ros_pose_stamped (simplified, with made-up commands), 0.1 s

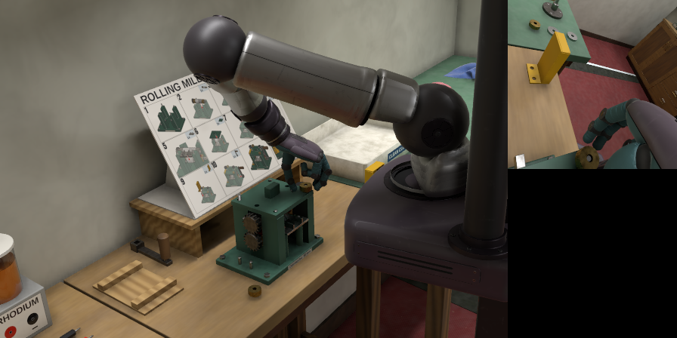R 386 -201 157, 0 0 -100, -80 -60 0, 36, tips 13 21 124, 24 72 125, 7 72 125, -10 41 60, -22 40 54. Camera -195 950 798, 48 -77 -42, -86 -50 -6
pose: {position: {x: 0.3861, y: -0.2015, z: 0.1572}, orientation: {x: 0.895, y: -0.446, z: 0.000, w: 0.001}}
gripper: {position: 0.0358}
thumb: {thumb_x: 0.0130, thumb_y: 0.0212, thumb_z: 0.1241}
index: {index_x: 0.0235, index_y: 0.0720, index_z: 0.1252}
middle: {middle_x: 0.0070, middle_y: 0.0721, middle_z: 0.1254}
ring: {ring_x: -0.0102, ring_y: 0.0411, ring_z: 0.0603}
little: {little_x: -0.0220, little_y: 0.0400, little_z: 0.0543}

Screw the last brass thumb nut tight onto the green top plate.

pose: {position: {x: 0.3861, y: -0.2017, z: 0.1572}, orientation: {x: 0.895, y: -0.446, z: 0.000, w: 0.001}}
gripper: {position: 0.0345}
thumb: {thumb_x: 0.0149, thumb_y: 0.0222, thumb_z: 0.1239}
index: {index_x: 0.0236, index_y: 0.0708, index_z: 0.1252}
middle: {middle_x: 0.0069, middle_y: 0.0715, middle_z: 0.1254}
ring: {ring_x: -0.0099, ring_y: 0.0414, ring_z: 0.0642}
little: {little_x: -0.0208, little_y: 0.0386, little_z: 0.0593}
